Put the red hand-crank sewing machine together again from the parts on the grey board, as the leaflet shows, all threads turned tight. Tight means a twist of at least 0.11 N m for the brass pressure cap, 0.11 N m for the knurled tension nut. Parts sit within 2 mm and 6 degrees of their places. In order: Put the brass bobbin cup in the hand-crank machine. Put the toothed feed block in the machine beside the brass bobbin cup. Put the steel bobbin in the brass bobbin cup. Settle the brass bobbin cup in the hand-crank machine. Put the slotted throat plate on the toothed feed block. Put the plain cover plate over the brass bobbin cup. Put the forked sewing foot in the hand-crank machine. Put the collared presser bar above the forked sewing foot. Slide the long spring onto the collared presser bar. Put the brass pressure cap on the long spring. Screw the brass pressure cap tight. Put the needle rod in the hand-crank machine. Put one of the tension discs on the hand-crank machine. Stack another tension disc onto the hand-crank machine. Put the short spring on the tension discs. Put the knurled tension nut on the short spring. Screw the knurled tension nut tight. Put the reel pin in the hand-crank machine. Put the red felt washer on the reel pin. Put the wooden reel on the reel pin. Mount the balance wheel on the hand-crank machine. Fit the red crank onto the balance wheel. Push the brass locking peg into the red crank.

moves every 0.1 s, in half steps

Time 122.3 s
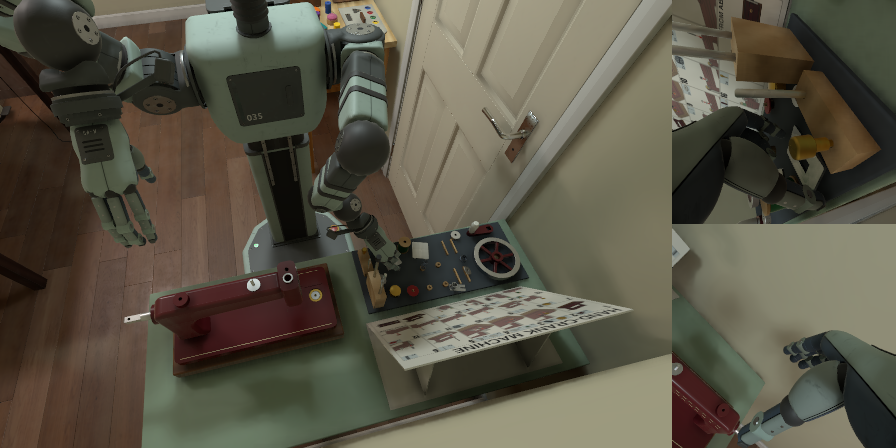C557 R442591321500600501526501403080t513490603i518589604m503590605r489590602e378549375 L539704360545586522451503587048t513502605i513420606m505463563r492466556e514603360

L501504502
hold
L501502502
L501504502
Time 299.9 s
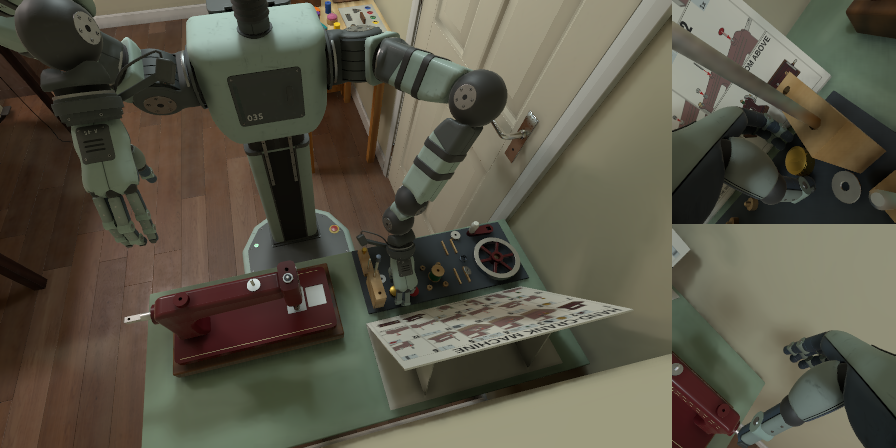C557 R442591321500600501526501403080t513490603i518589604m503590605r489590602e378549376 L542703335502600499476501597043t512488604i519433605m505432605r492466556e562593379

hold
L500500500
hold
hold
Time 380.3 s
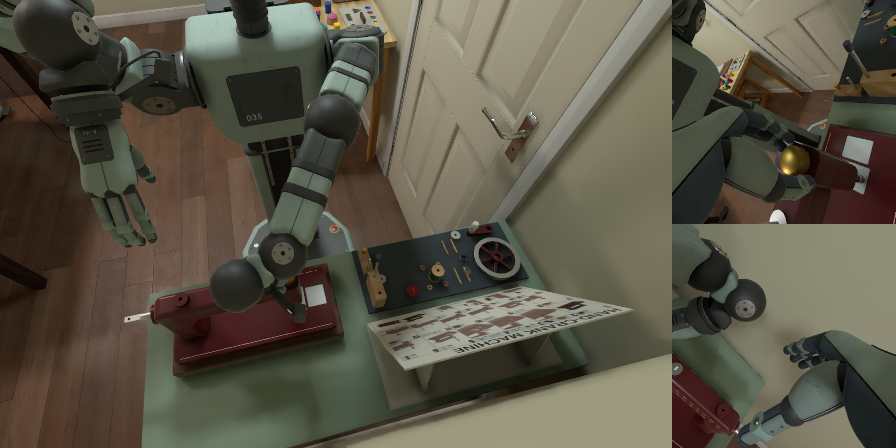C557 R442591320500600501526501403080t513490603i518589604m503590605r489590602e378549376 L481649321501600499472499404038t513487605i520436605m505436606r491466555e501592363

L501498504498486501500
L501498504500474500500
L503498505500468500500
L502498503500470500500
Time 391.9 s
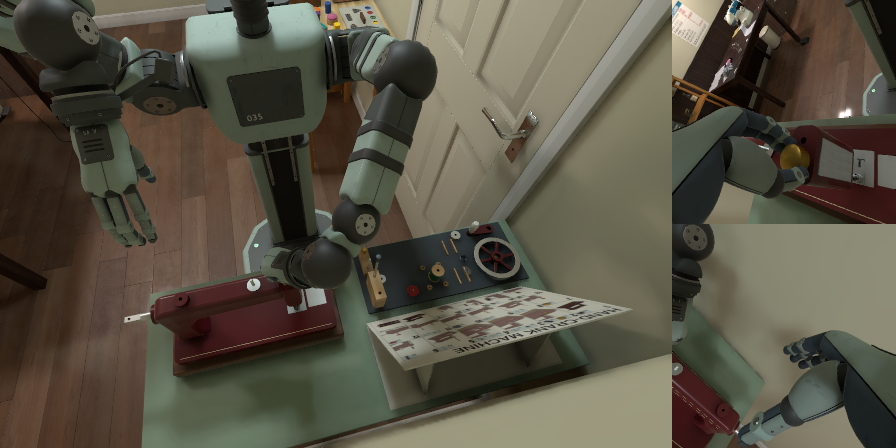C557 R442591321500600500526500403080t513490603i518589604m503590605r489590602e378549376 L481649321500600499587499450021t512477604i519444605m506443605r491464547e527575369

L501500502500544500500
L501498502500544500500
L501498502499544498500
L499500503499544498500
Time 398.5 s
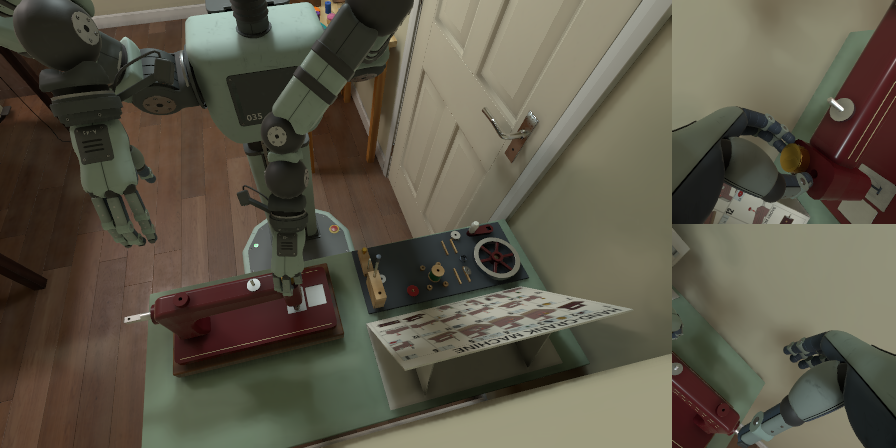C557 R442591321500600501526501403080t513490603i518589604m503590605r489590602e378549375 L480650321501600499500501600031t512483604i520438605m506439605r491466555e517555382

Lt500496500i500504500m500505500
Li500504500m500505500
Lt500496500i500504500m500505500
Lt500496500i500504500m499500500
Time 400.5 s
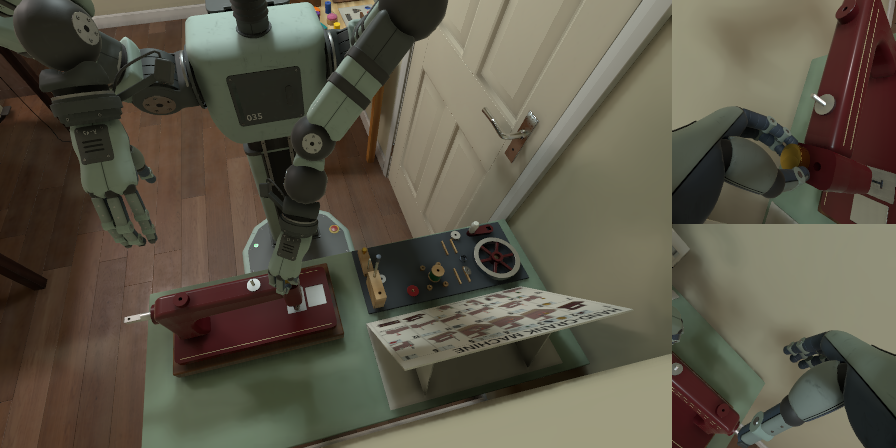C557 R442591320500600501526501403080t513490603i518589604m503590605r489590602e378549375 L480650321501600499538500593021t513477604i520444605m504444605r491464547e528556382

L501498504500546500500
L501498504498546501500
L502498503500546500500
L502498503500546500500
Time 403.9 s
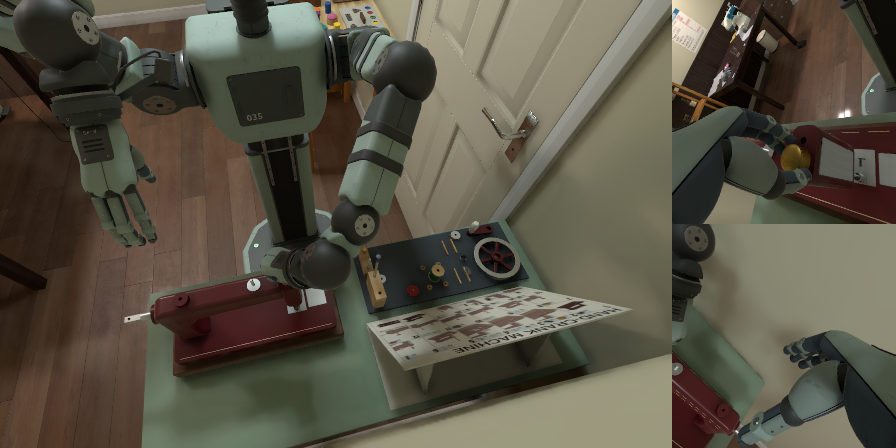C557 R442591321500600500526501403080t513490603i518589604m503590605r489590602e378549376 L481649321500600498587500451026t513480604i520441605m505442606r491464547e527575369

Lm501493500r500501504
Lm501496500r500501504
Lr500501505
Lr500501505
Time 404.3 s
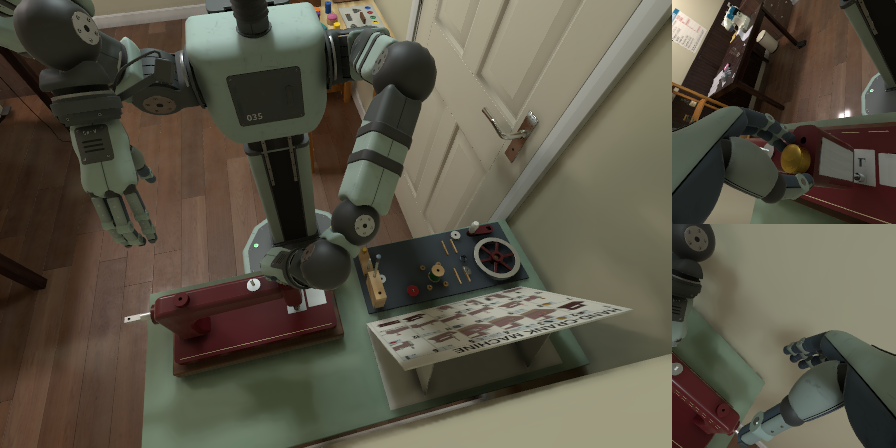C557 R442591320500600501526501403080t513490603i518589604m503590605r489590602e378549376 L481649321500600498587500451036t513485604i520436605m506436606r492466552e527575369

L501498504
L501490504
L502480503r500500501
L502472503
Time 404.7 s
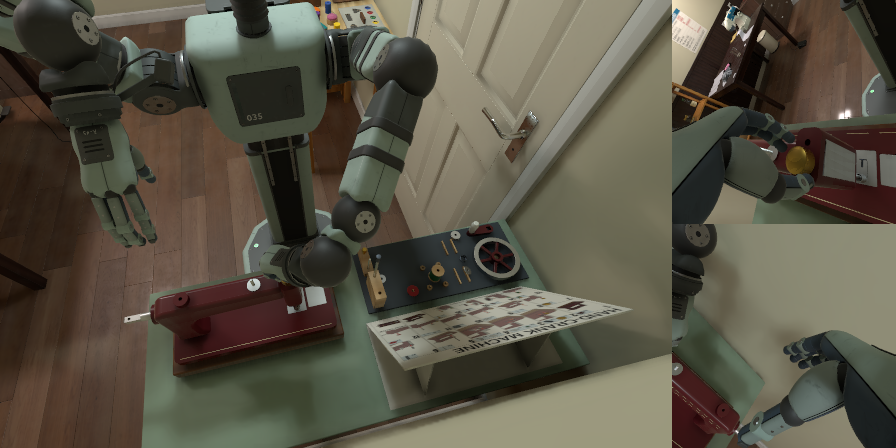C557 R442591320500600501526501403080t513490603i518589604m503590605r489590602e378549376 L481647321500600498587500451036t513485604i520436605m506436606r491466555e527574369

L501470504
L501478504
hold
L501498502
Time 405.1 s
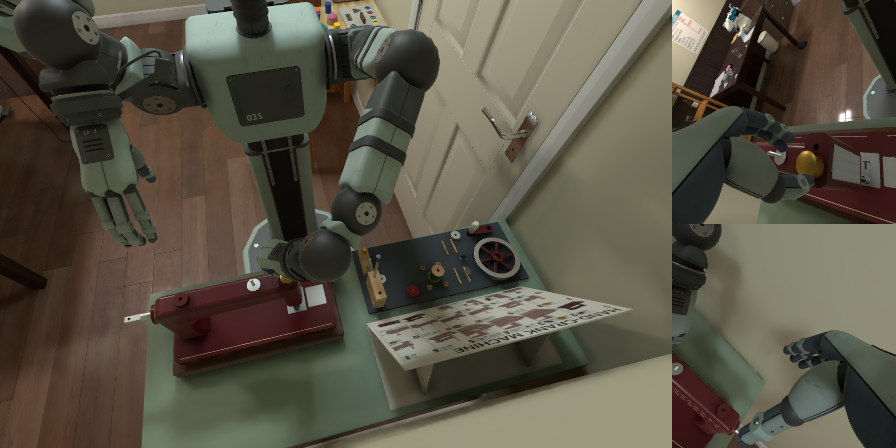C557 R442591321500600500526500403080t513490603i518589604m503590605r489590602e378549376 L480643321500600498587500451036t513485604i520436605m506436606r491466555e528572370

hold
Lt500501500i500499500m500499500
L502500503500496500500
L502500503500492500500
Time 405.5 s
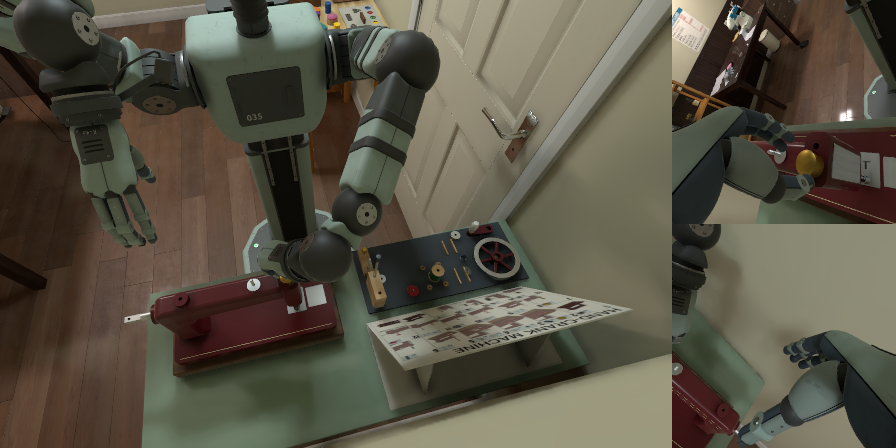C557 R442591320500600501526501403080t513490603i518589604m503590605r489590602e378549375 L480643321500600499588500453038t513486604i520436605m506435606r491466555e528572370

L502500503500490500500
L501500504500488500500
L499498503498488501500
L501498502500488500500
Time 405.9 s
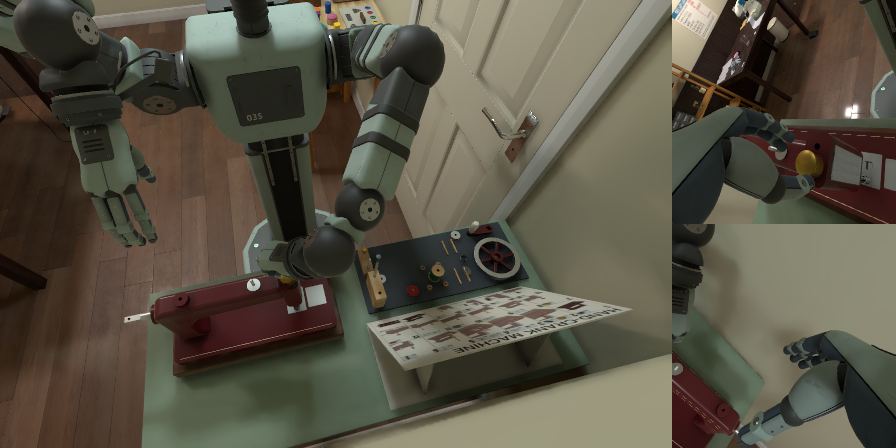C557 R442591321500600500526501403080t513490603i518589604m503590605r489590602e378549376 L480644321499600498592500460038t513486604i520435605m506435606r492466555e529571371

L502500503500488500500
L502500503500488500500
L501500502500488500500
L499500503500488500500
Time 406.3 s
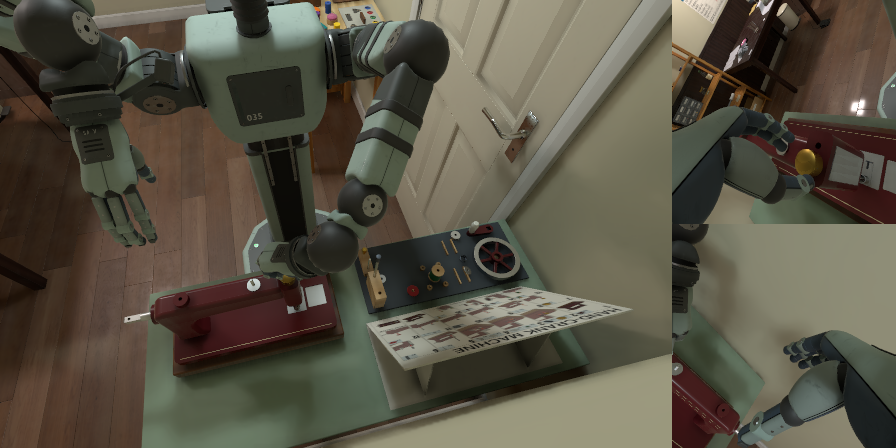C557 R442591321500600500526501403080t513490603i518589604m503590605r489590602e378549376 L480644321500600499595500469038t513486604i520435605m506435606r491466555e531569372

L501500504500488500500
L502500503500488500500
L502500503500488500500
L501498502500488500500
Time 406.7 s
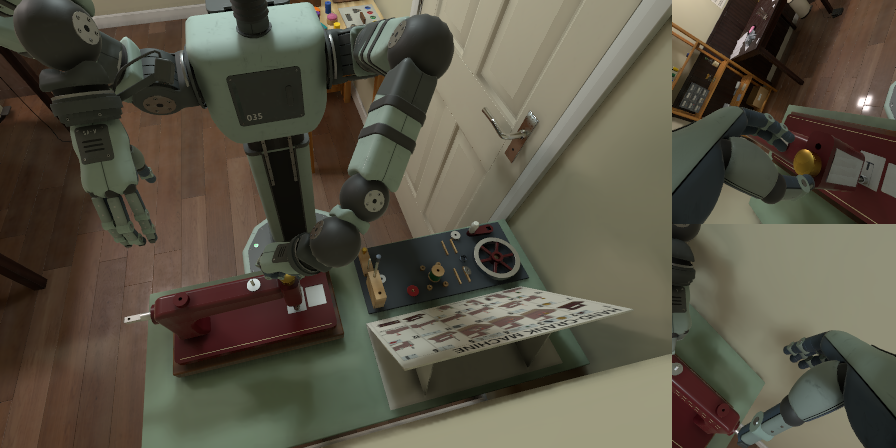C557 R442591321500600501526501403080t513490603i518589604m503590605r489590602e378549376 L481644321500600499598500478038t513486604i520435605m506435606r491466555e532568373

L501498502500488500500
L501500504498488501500
L499500503498488501500
L499500503500488500500
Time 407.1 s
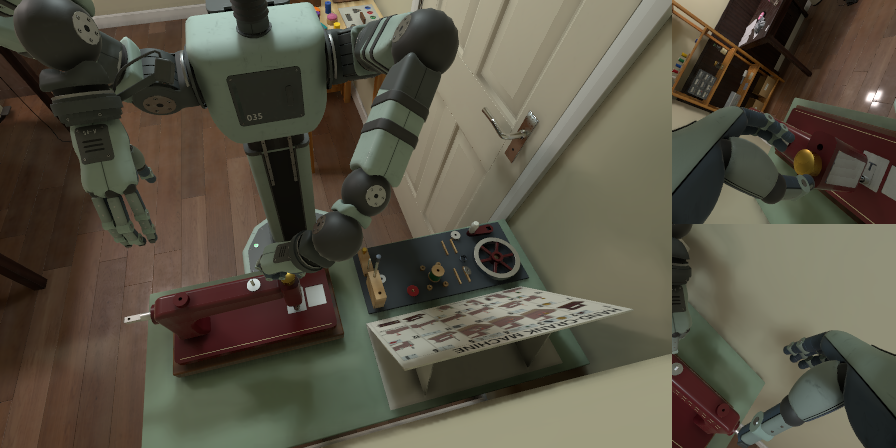C557 R442591321500600500526501403080t513490603i518589604m503590605r489590602e378549375 L480644321500600498599500488038t513486604i520435605m506435606r491466555e534567375

L501500502500488500500
L502500503500488500500
L502500503500488500500
L499500503500488500500
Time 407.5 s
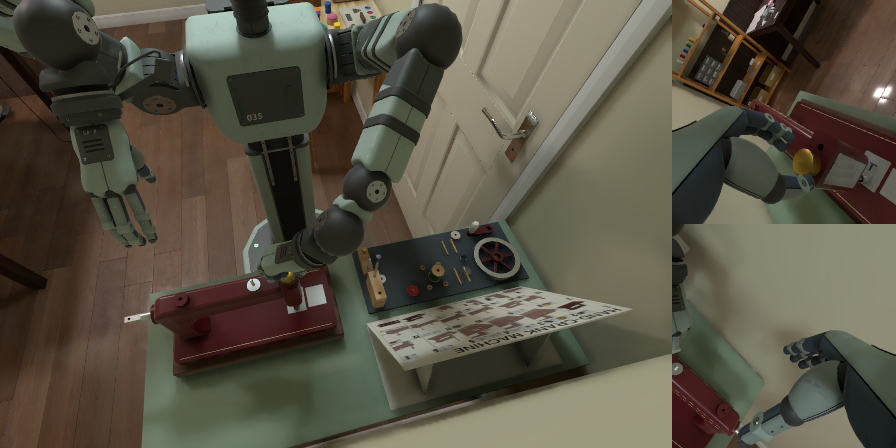C557 R442591321500600501526501403080t513490603i518589604m503590605r489590602e378549375 L481645321500600499600500497038t513486604i520435605m506435606r491466555e535566376

L499500503500488500500
L501500502500488500500
L502500503500488500500
L502500503500488500500
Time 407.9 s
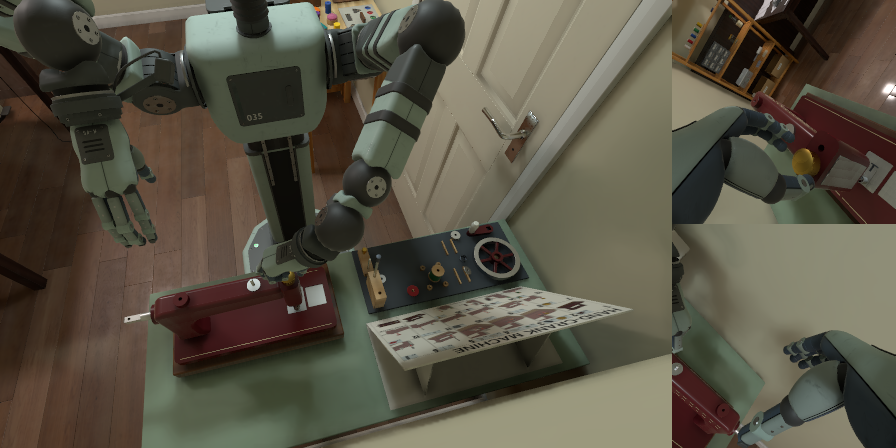C557 R442591320500600501526501403080t513490603i518589604m503590605r489590602e378549375 L481645321500600499600500506038t513486604i520435605m506435606r491466555e536565377

L501498502500488500500
L499500503500488500500
L499500503500488500500
L502502503500488500500
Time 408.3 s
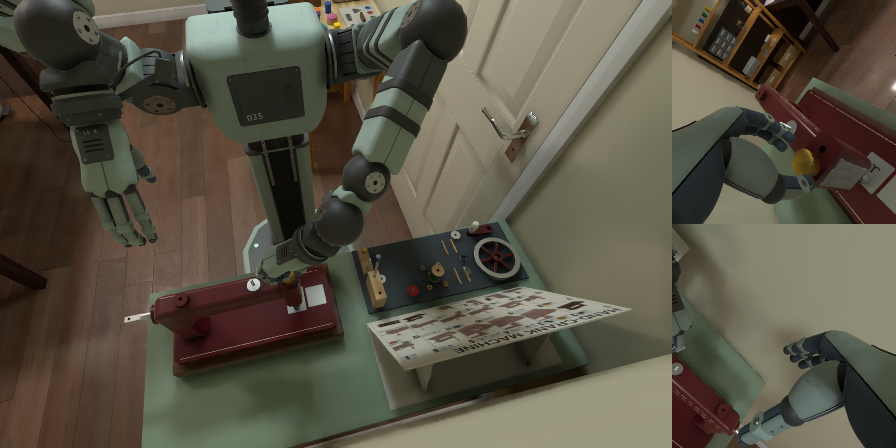C557 R442591321500600501526501403080t513490603i518589604m503590605r489590602e378549375 L480645321500600499599500516038t513486604i520435605m506435606r491466555e536564378

L502508503500492500500
L501516502
L499520503
L499516503
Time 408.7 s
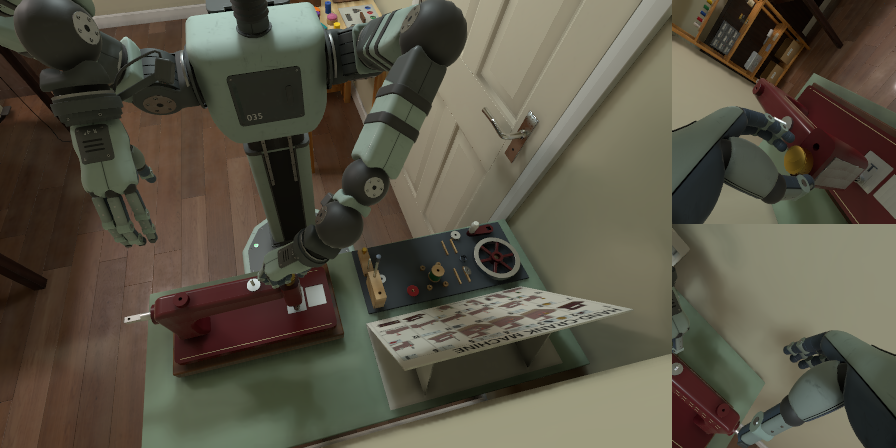C557 R442591320500600500526501403080t513490603i518589604m503590605r489590602e378549375 L480649321500600499598500518038t513486604i520435605m506435606r491466555e536565377

L501510502
hold
hold
L501498504
Lt500498500i500502500m500502500
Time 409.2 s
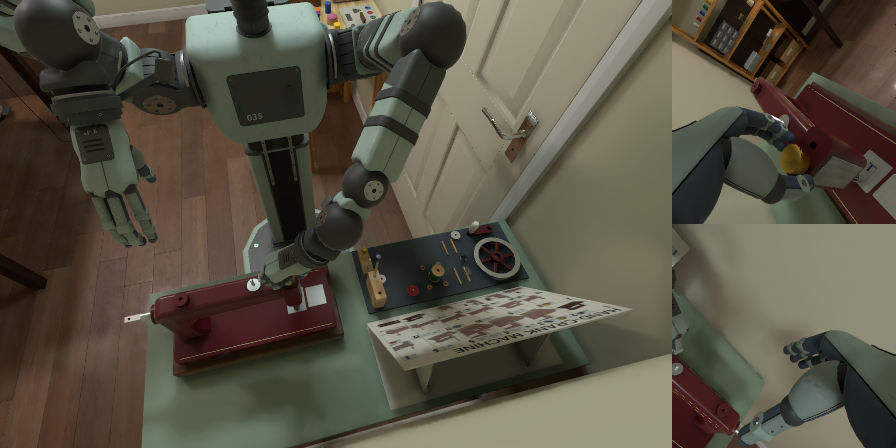C557 R442591321500600500526501403080t513490603i518589604m503590605r489590602e378549375 L480650321500600499598500518038t513486604i520435605m506435606r491466555e536566376

Lt500495500i500505500m500506500
Lt500495500
Lt500495500i500505500m500506500
Lt500496500i500505500m500506500
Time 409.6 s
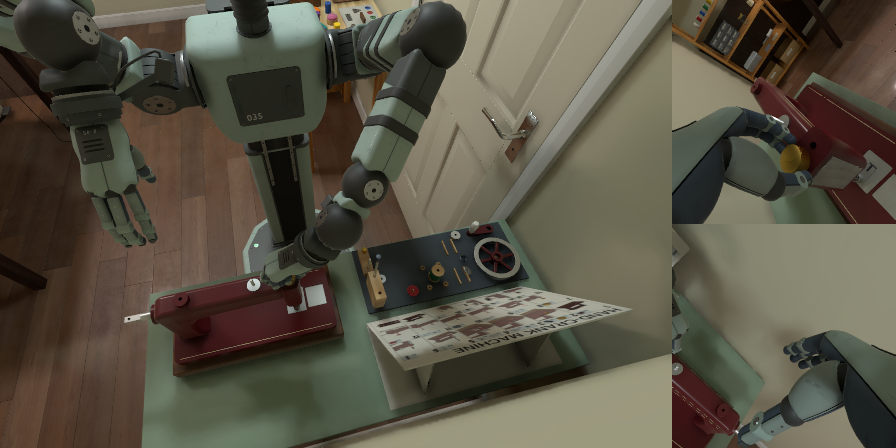C557 R442591321500600500526501403080t513490603i518589604m503590605r489590602e378549375 L480650321500600499598500518028t513482604i520440605m506441606r491466555e536566376

Lt500496500i500505500m500506500
Lt500496500i500506500m500506500
Lt500500499i500502500m500502499
Lt500493498i499503499m499505498r500500499
Lt501485496i498506498m499508496r500500498
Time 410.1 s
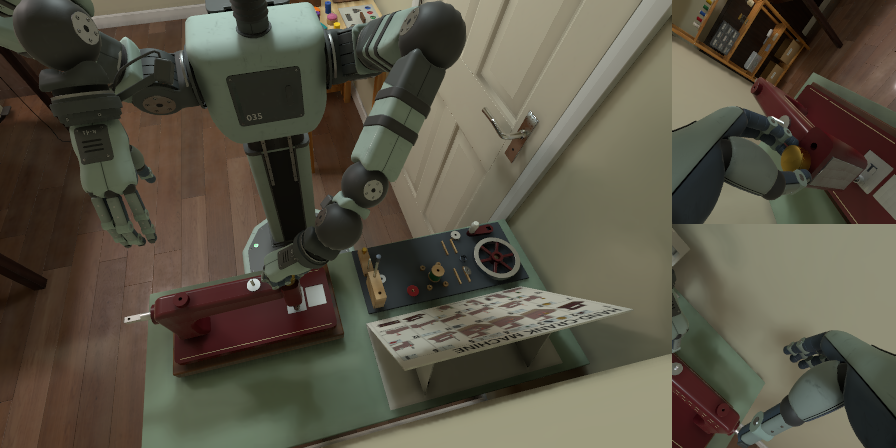C557 R442591320500600501526501403080t513490603i518589604m503590605r489590602e378549375 L480650321500600499598500518023t513480604i521444606m505445606r491466555e536566376

Lt502479494i498509497m499510496
Lm500510496r500500498
Li499510497m500511496r500500498
Lt502487497i499507498m500508497r500500498
Lr500500498
Lr500500498
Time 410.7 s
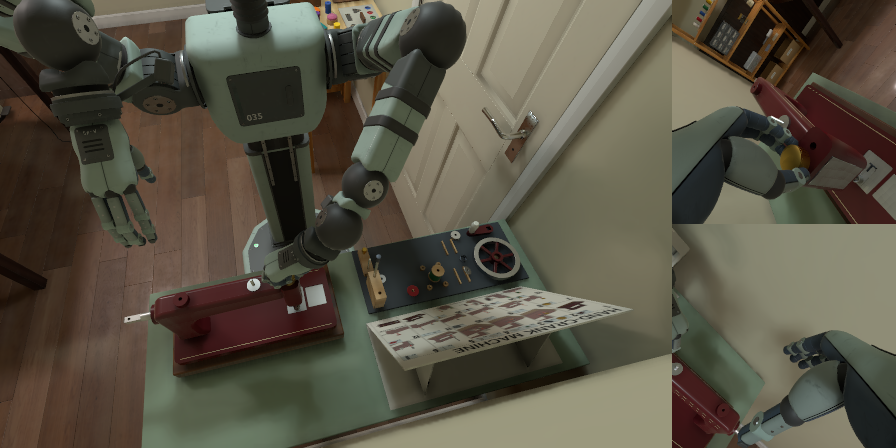C557 R442591321500600501526501403080t513490603i518589604m503590605r489590602e378549375 L480650321500600499598500518021t512478604i520445605m505445606r492466551e536566376

L501498502500502500500r500500498
L501498502500508500500
L502498503498514501500r500499498
L502498503500516500500
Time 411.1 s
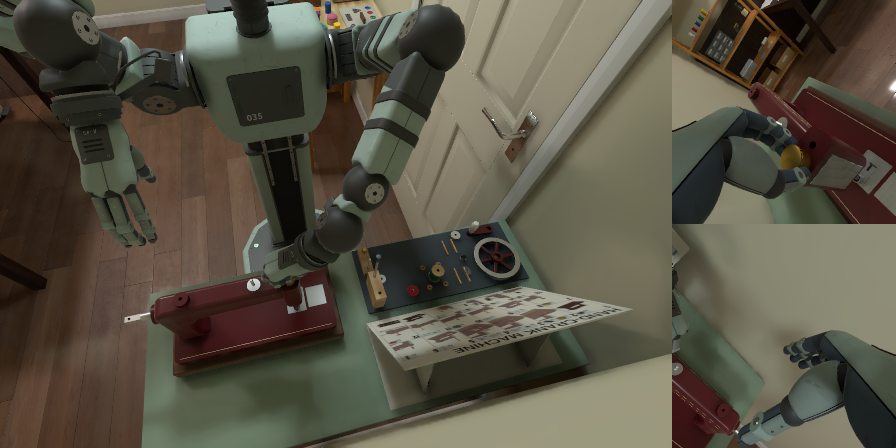C557 R442591320500600501526501403080t513490603i518589604m503590605r489590602e378549375 L480650321500600499599500510021t514478604i520445605m505445606r491466549e536566376

L502498503500516500500
L502498503500518500500t499487496r500499498
L502498503500518500500
L502498503500518500500t498485496i499508498m500508497r500499499
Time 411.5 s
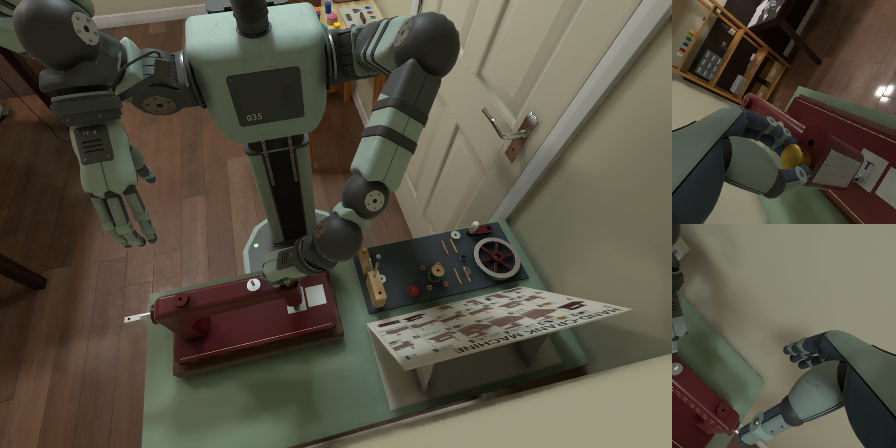C557 R442591320500600501526501403080t513490603i518589604m503590605r489590602e378549376 L480650320500600499600500497020t515478604i520444605m505446605r491465547e534568374

L501498504500518500500t498483495i499510497m500509496
L501498504500518500500t497481494i499511497m500510496
L501498504500514500500
L501498504500510500500t495482494
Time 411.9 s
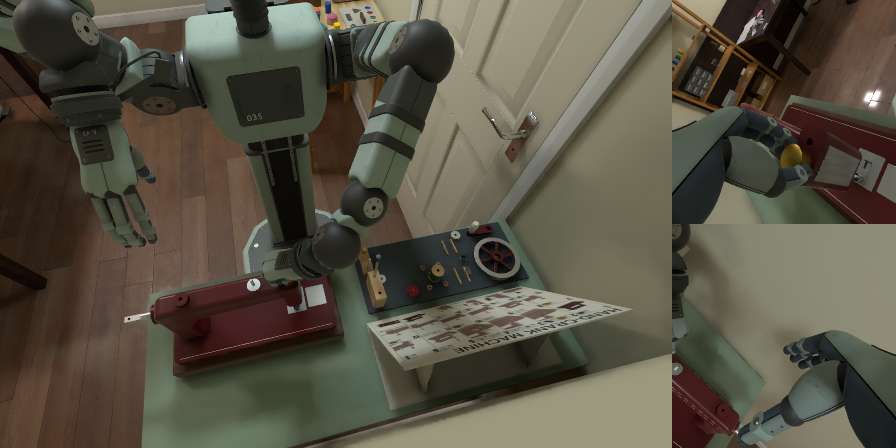C557 R442591320500600501526501403080t513490603i518589604m503590605r489590602e378549376 L480650320500600500599500486020t516478604i520445605m504446605r491464547e533569373

L502498503500498500500
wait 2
Lt494482494m501509496
hold
Lt495487496i499507498m501507497
Lt498496499i500502499m500502499
Lt500501500i500499500m499500500
Lm499499500
